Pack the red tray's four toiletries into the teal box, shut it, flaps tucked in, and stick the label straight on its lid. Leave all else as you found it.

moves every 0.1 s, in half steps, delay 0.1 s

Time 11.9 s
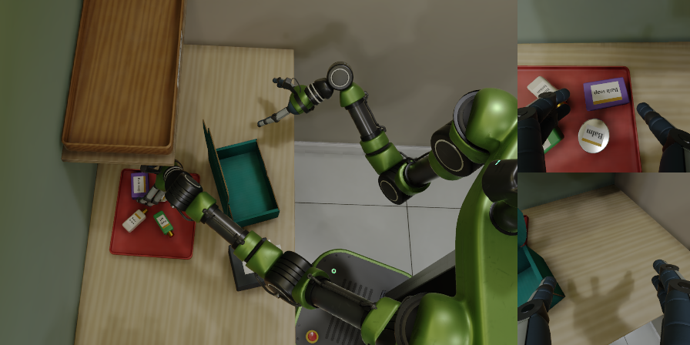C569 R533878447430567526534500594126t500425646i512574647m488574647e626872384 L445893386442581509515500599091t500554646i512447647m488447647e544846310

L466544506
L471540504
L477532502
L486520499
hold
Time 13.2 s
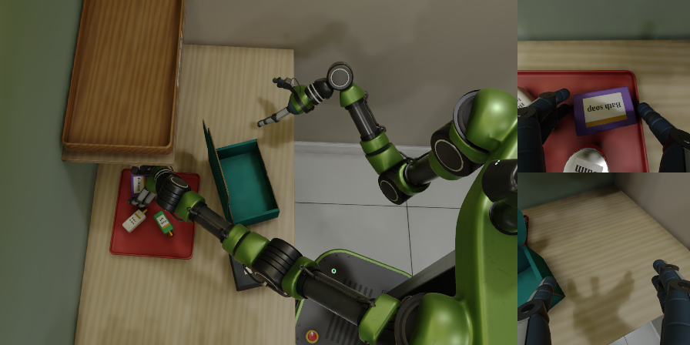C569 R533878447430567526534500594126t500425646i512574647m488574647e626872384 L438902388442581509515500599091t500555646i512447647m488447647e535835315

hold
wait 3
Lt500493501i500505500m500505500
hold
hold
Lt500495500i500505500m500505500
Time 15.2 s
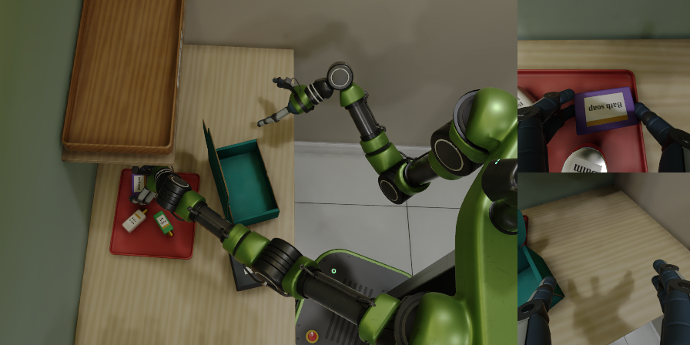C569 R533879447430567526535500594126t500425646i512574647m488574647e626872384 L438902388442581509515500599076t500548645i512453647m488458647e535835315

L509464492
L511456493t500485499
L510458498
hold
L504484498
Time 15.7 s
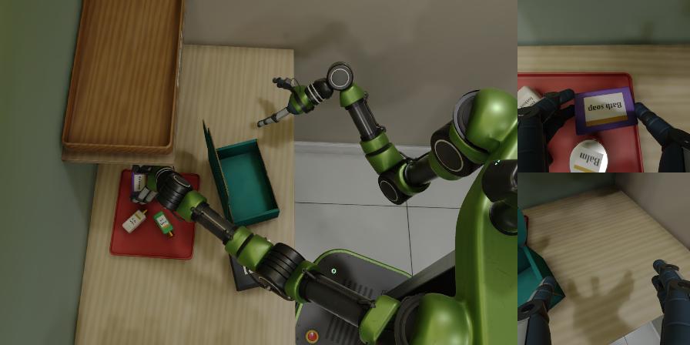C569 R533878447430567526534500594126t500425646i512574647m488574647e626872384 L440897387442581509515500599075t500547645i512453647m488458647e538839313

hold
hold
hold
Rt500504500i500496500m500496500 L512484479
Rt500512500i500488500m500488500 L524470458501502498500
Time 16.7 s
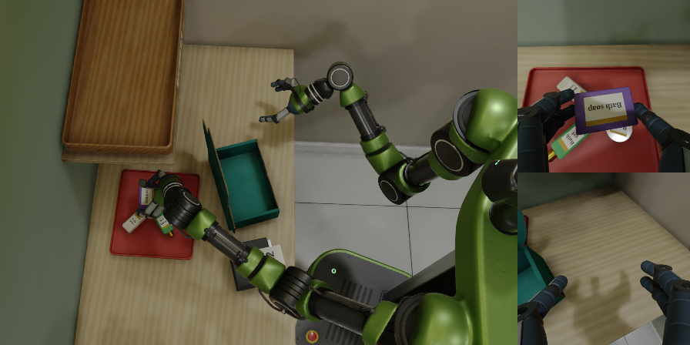C569 R533878447430567525534500594095t500443645i512556646m488555646e626872384 L448887372443582511517499598075t500547645i512453647m488457647e547853302

Rt500513500i500487500m500487500 L580458369502506494500
Rt500512500i500488500m500488500 L585466371502506494500
Rt500509500i500493500m500493500 L592472376
Rt500502500i500498500m500498500 L599480382501500496500
Rt500509499i500493500m500493500 L607486389
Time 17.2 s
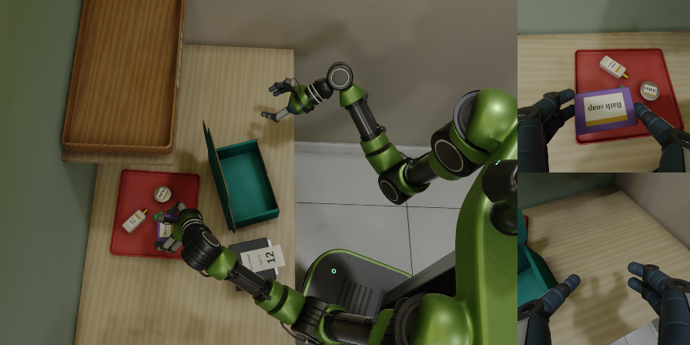C569 R533878447430567525534500594063t500460645i512540647m488540647e626872384 L464880347447583515521496598075t500547645i512453647m488457647e561865287

Rt500500501i500499500m500499500 L616494396501496498500
Rt500499500 L624498405501494498500
L633504420500492500500
L640504437499490502500
L647502460497488503500
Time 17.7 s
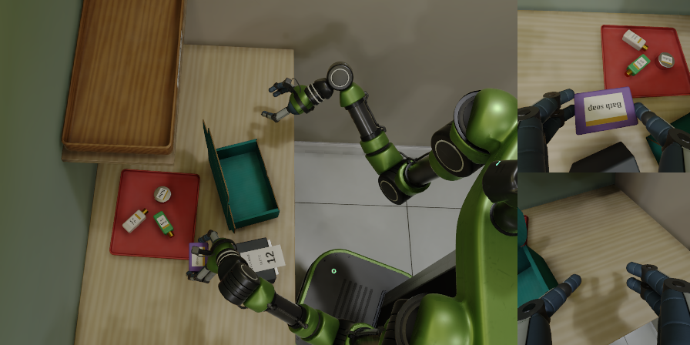C569 R533878447430567526534500594061t500460645i512539647m488539647e626872384 L488879328447583514518495598075t500547645i512453647m488457647e583872275

L648496487499488504500
L642490526499486504500
L627486560499486507500
L599488597498484509500
L569492621498484509500
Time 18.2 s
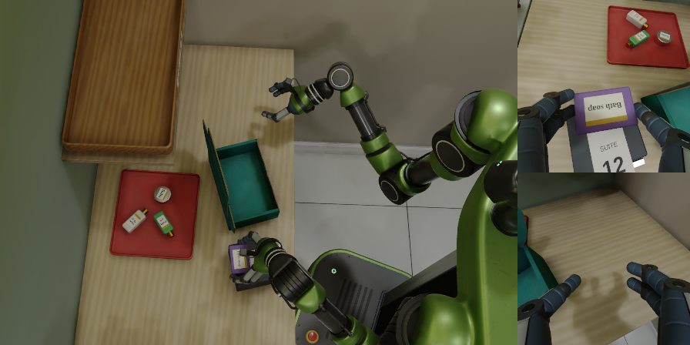C569 R533878447430567526534500594062t500460645i512539646m488539646e626872384 L515878330443582507509497600075t500547645i512453647m488457647e606873263

L537498641500482510500
L512504649500482510500
L492512651500482510500
L478520650498484512500
L469528645498484512500
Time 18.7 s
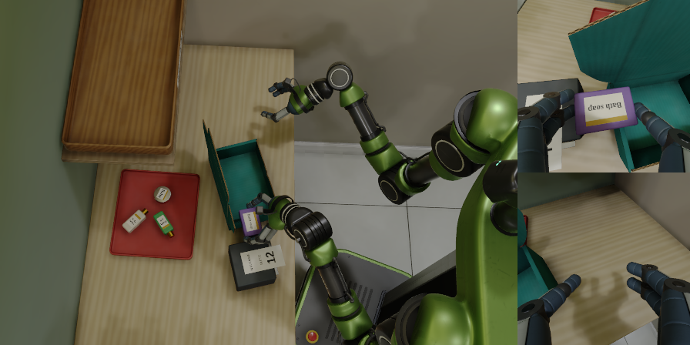C569 R533878447430567526535500594062t500460645i512539646m488539646e626872385 L519879357437578498496499600075t500547645i512453647m488457647e595873271

L460538640498486509500
L453552627499488507500
L450564609499490507500
L455572574
L464572540
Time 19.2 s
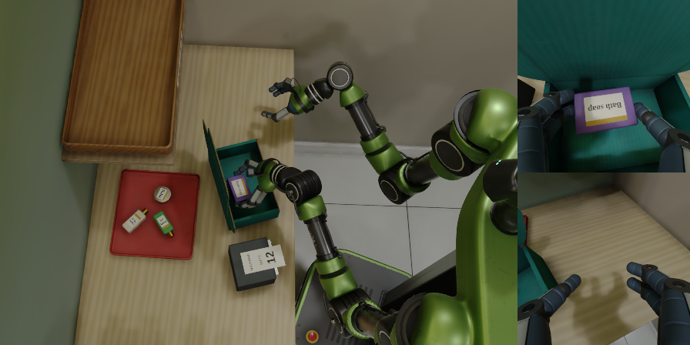C569 R533879447430567526535500594062t500460645i512539646m488539646e626872384 L511888383433574491487500599075t500547645i512453647m488457647e585870293

L474562512
L483552499
L487540494
L491532495
L494520495
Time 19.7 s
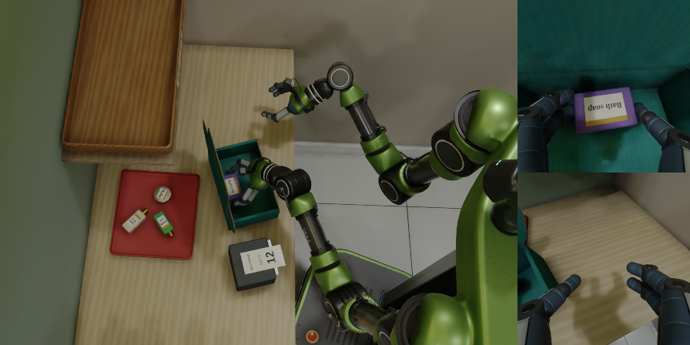C569 R533878447430567526534500594062t500460645i512539646m488539646e626872384 L506899387432573490486500599075t500547645i512453647m488457647e583868297

hold
hold
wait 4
R501498496
hold
hold
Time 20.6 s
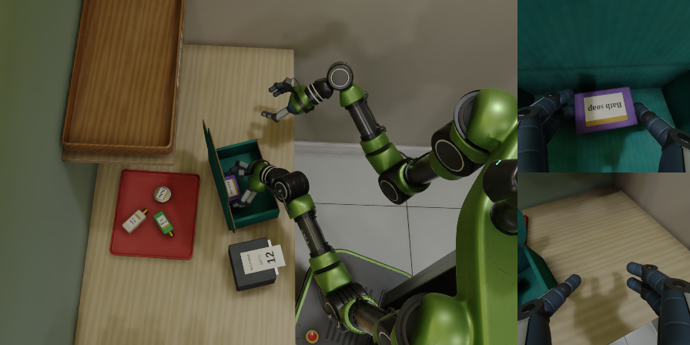C569 R533878447430567526534500594062t500460645i512539646m488539646e626872384 L505901387432573491486500599075t500547645i512453647m488457647e583868297

Lt500493500i500505500m500506500
Lt500501500i500500501m500500501
Lt500502500i500499500m500499500
Lt500503500i500498500m500498500
Lt500503500i500496500m500497500
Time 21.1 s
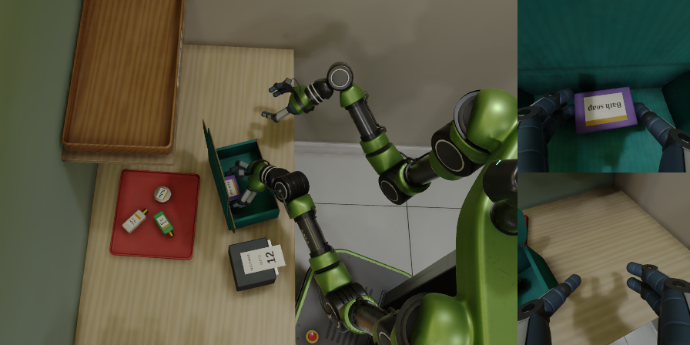C569 R533878447430567526534500594062t500460645i512539646m488539646e626872384 L505901387432573491486500599079t500549645i512451647m488456647e583868297

Lt500503500i500497500m500496500
Lt500502500i500499499m500494499
hold
L504490498m500497500
L507476501t500499500m500499500
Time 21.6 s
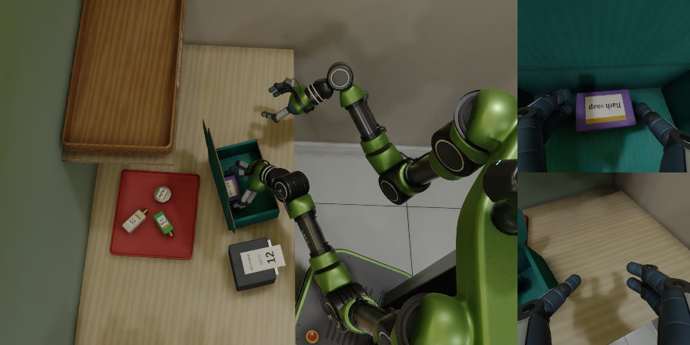C569 R533878447430567526534500594062t500460645i512539646m488539646e626872384 L505901387432573491486500599086t500552645i512449647m488450646e583868297

L514456501
L519440502
L526424488
L535412461503498500500
L539404431506498499500
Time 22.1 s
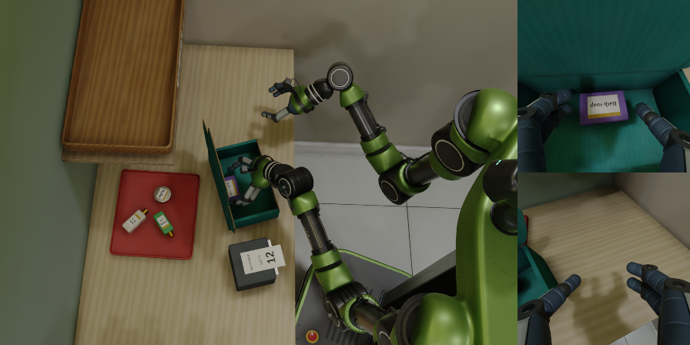C569 R533878447430567526534500594062t500460645i512539646m488539646e626872384 L508893387432573491486500599085t500552645i512449646m488449647e583868297

L543404406510500500500
L539406392510500500500
L536408384512500502500
L525408381510500500500
L517408382510500500500
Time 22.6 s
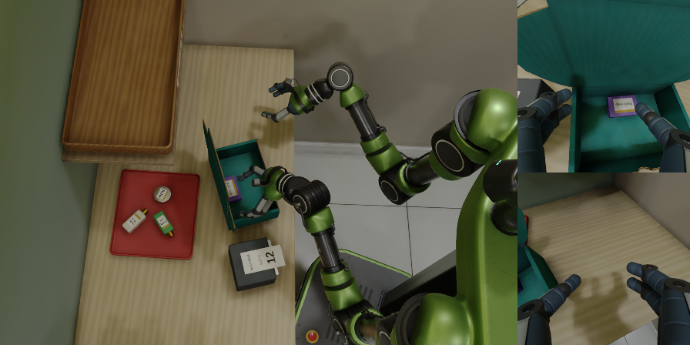C569 R533878447430567525534500594062t500460645i512539646m488539646e626872384 L516875371432574495487494599085t500552645i512449646m488449647e588872285

L501406382510498498500
L484408384511498493500
L458420390510496488500
L427444403510496485500
L398476426507496482500
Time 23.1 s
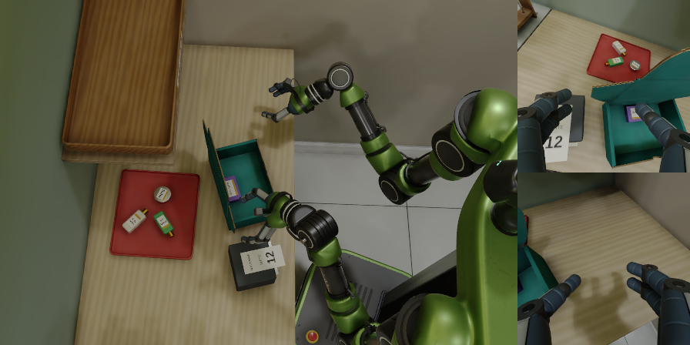C569 R533878447430567525534500594062t500460645i512539646m488539646e626872384 L515857349435576501486487598085t500552645i512449646m488449647e591873276

L378510454505496481500
L370536481503496477500
L368552503502494476500
L371560518500494474500
L374564531499494476500
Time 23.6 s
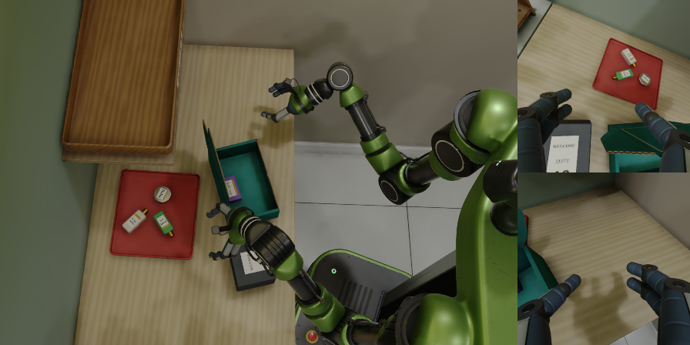C569 R533878447430567526534500594062t500460645i512539646m488539646e626872384 L493859340446584502481485597085t500552645i512449646m488449647e579871282

L378566542499494476500
L380566549496494476500
L380566554496494476500
L382566558495494478500
L385566558494494479500
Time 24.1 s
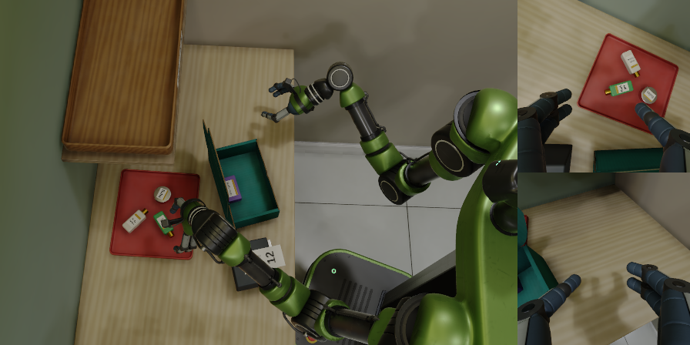C569 R533878447430567526535500594062t500460645i512539646m488539646e626872384 L468872348462592499475491596085t500552645i512449646m488449647e559863292

L391566558494494482500
L402560554494494485500
L418552546496496489500
L438544537
L454540527
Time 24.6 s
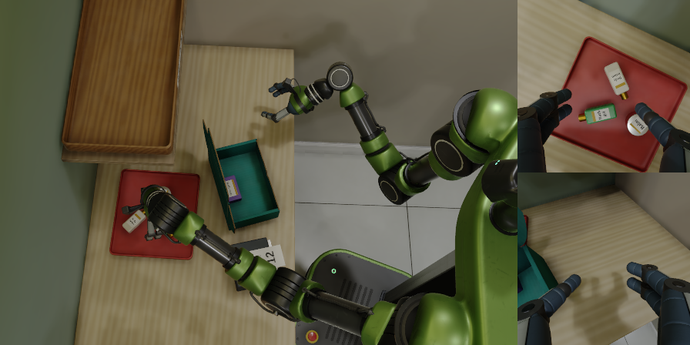C569 R533878447430567526535500594062t500460645i512539646m488539646e626872384 L447885358475596493470499595085t500552645i512449646m488449647e540848302

L469530519500500500500
L484518510
hold
L500502500
hold
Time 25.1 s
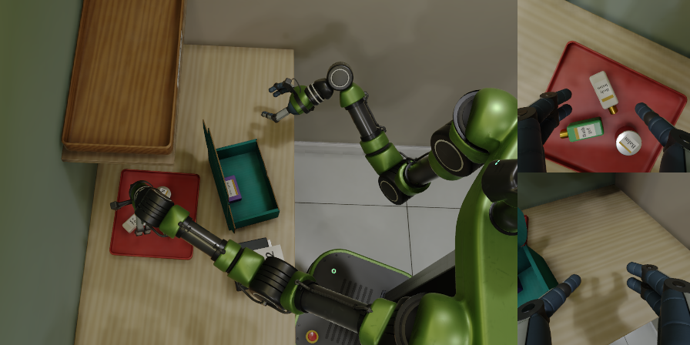C569 R533878447430567526535500594062t500460645i512539646m488539646e626872384 L440891362476597492470500595085t500552645i512449646m488449647e534840306

hold
L495518496t500495500i500505500m500504500
L492538494t500487500i500513500m500512500
L489552491m500512500
L488552493t500497500i500502500m500502500
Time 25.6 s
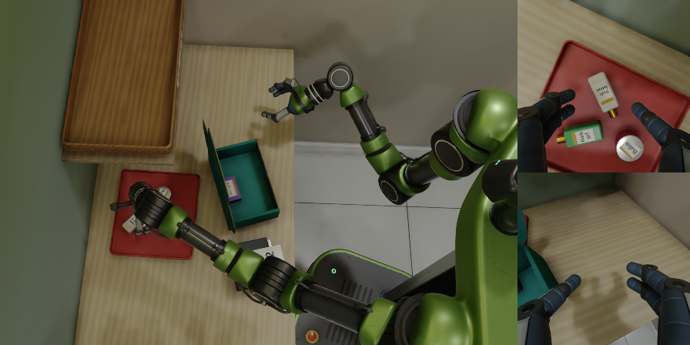C569 R533878447430567526534500594062t500460645i512539646m488539646e626872384 L440894362476597492470500595070t500544645i512457646m488456647e534840306

L488546493t500493500i500506500m500505500
L491538492t500498500i500501500m500501500
L495526493t500493500i500506500m500506500
Lt500501500i500501500m500502500
Lt500501500
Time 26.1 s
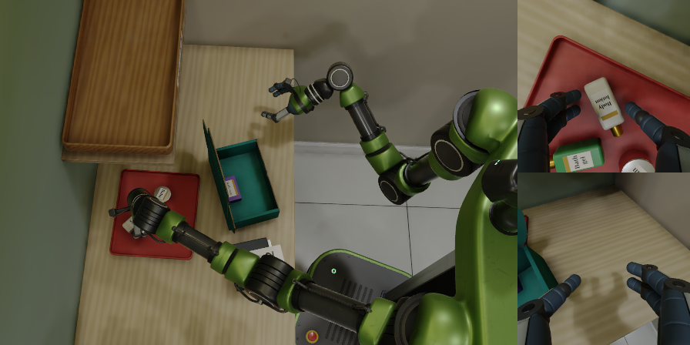C569 R533878447430567526534500594062t500460645i512539646m488539646e626872384 L437903361476597492470500595057t500536645i512463646m488462647e531837306

hold
hold
Lt500496500i500504500m500504500
Lt500495500i500505500m500505500
Lt500495500
Lt500495500i500505500m500505500
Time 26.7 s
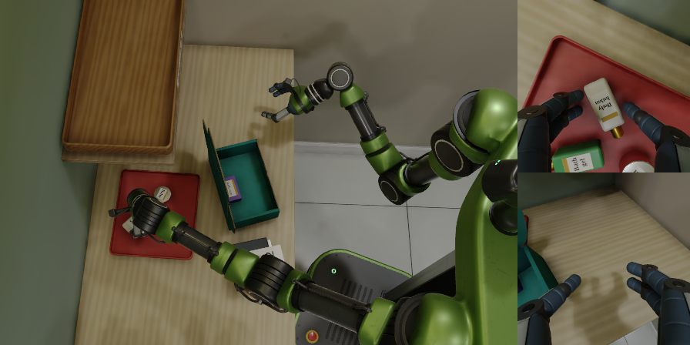C569 R533878447430567526534500594062t500460645i512539646m488539646e626872384 L437903361476597492470500595052t500534645i512466646m488465647e531837306

Lt500495500i500505500m500505500
Lt500495500i500505500m500505500
Lt500495500i500505500m500505500
Lt500501500i500505500m500505500
Lt500501500i500499500m500505500
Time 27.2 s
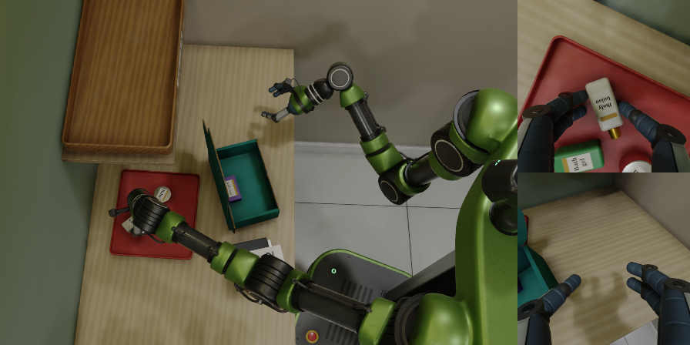C569 R533878447430567526534500594062t500460645i512539646m488539646e626872384 L437903361476597492470500595040t500528645i512472647m488470647e531837306

Lm500505500
Li500498500m500505500
Lm500506500
Lm500506500
Lm500506500
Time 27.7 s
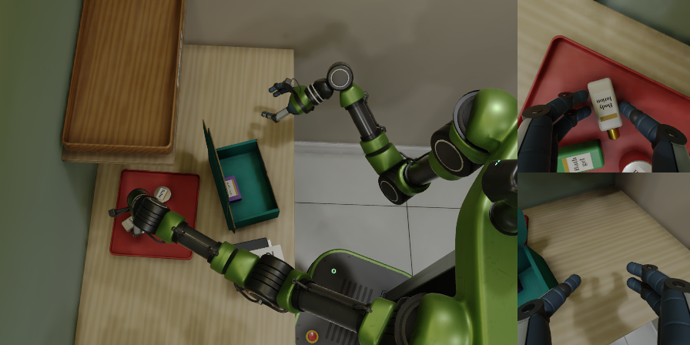C569 R533878447430567526534500594062t500460645i512539646m488539646e626872384 L437903361476597492470500595039t500530645i512471647m488477647e531837306

Lm500506500
Lm500506500
Lm500506499
Lm500507499
Lm500502499
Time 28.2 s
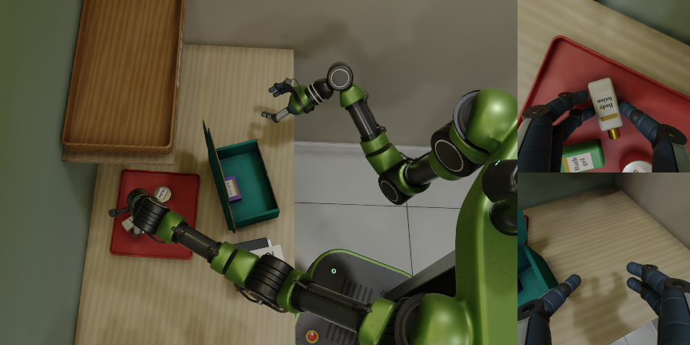C569 R533878447430567526534500594062t500460645i512539646m488539646e626872384 L437903361476597492470500595036t500530645i512471647m488483647e531837306

Lt500494499i500504499m500504498
Lt500489497i500508498m500507497
Lt500488497i500509498m500508497
L504496498t500495499i500503500m500506498
L504484498t500494499i500503500m500508498
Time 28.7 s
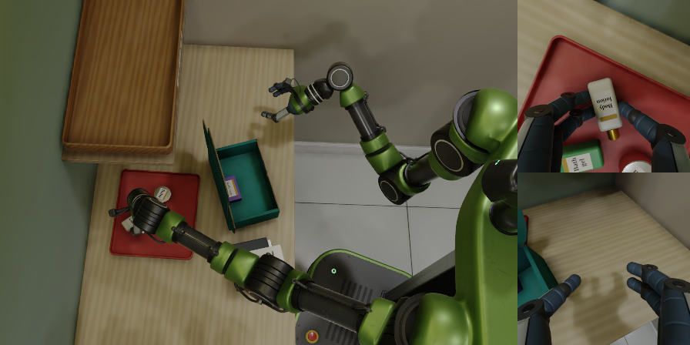C569 R533878447430567526534500594062t500460645i512539646m488539646e626872384 L437903361476597492470500595031t500527645i512475646m488484647e531837306

L504470498m500508497
L506458499t500492498i500505499m500509497
L506456499m500510497
L506468499
hold
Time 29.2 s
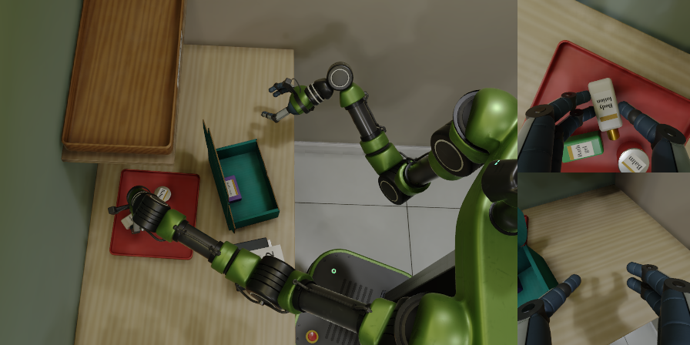C569 R533878447430567526534500594062t500460645i512539646m488539646e626872384 L438897361476597493470500595031t500527645i512475646m488484647e532838306

L503492497t500491498
Lt500490497i500506498m500511496
Lt500492498i500505499m500509497
hold
Rt500505500i500495500m500495500 L511490493i500504499
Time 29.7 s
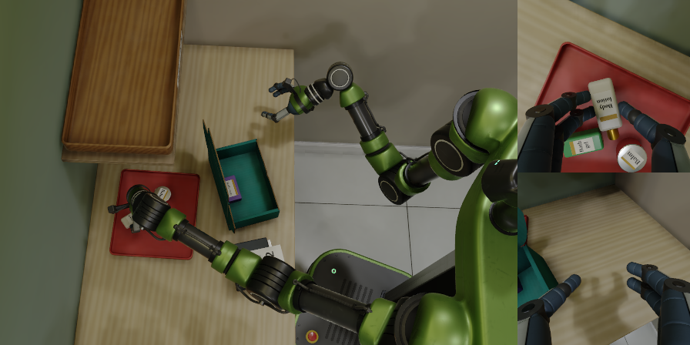C569 R533878447430567526534500594062t500460645i512539646m488539646e626872384 L438896361476597493470500595030t500527645i512475646m488484647e532839306

L530478483
Rt500505500i500495500m500495500 L557468469502500501500
Rt500505500i500495500m500495500 L589460452503500503500
Rt500505500i500495500m500495500 L612460436509500502500i500505499m500510497
Rt500505500i500495500m500495500 L627460428515502504500t500490498i500506498m500511496
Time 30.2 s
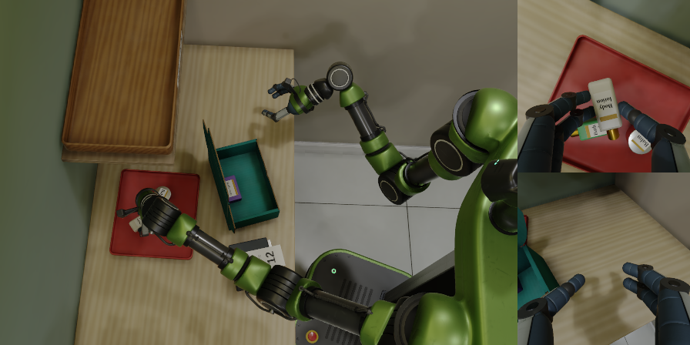C569 R533878447430567525534500594049t500467645i512533647m488533647e626872384 L447891357475597494470498595030t500527645i512475646m488484647e539847302

Rt500505500i500495500m500495500 L632464422522506505500t500489498i500507498m500512496
Rt500505500i500495500m500495500 L634466421527508504500t500488497i500508498m500513495
Rt500505500i500495500m500495500 L636470423532512505500
Rt500505500i500495500m500495500 L636470426533512507500
Rt500505500i500495500m500495500 L637472428533514507500
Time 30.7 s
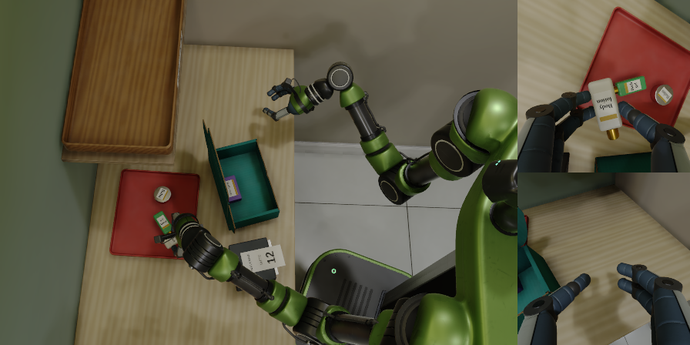C569 R533878447430567525534500594034t500474645i512525647m488525647e626872384 L472885343471595511475482595030t500527645i512476646m488484647e562865286

Rt500505500i500495500m500495500 L640472431533514507500
Rt500505500i500495500m500495500 L640474439532514505500
Rt500505500i500495500m500495500 L644474450532514505500
Rt500505500i500495500m500495500 L644478476527512504500
Rt500505500i500495500m500495500 L643482509526512503500
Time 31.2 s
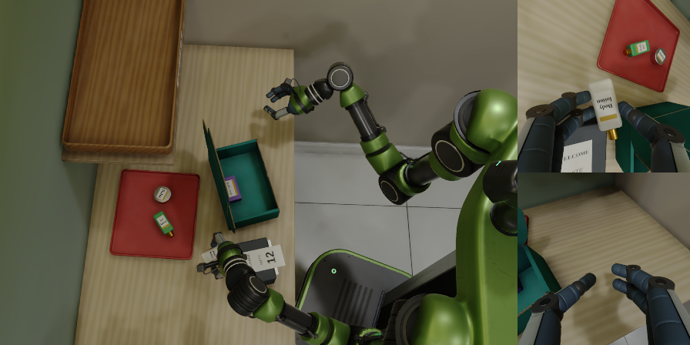C569 R533878447430567526534500594019t500482645i512518647m488518647e626872384 L499879331469589534485460591030t500526645i512476646m488484647e590873271

Rt500505500i500495500m500495500 L632488547517510501500
Rt500505500i500495500m500495500 L617494581
Rt500505500i500495500m500495500 L592498609
Rt500505500i500495500m500495500 L564504627498502499500
Rt500505500i500495500m500495500 L535508640497502497500
